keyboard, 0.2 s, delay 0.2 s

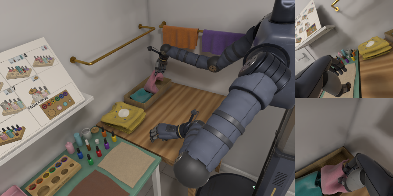R 4 698 1284, -35 92 -18, 10 22 97, 0, tips 15 32 124, 21 49 125, 3 47 125, -13 47 122, -27 49 109. L -1 725 695, -36 89 27, 88 42 -21, 32, tips 15 -24 124, 21 -70 126, 4 -70 125, -13 -71 122, -28 -73 109. Base. Camera 858, -5 58 82, 100 8 0

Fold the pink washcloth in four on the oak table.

R> a1 r18 s6 k2 q1 j5 x1
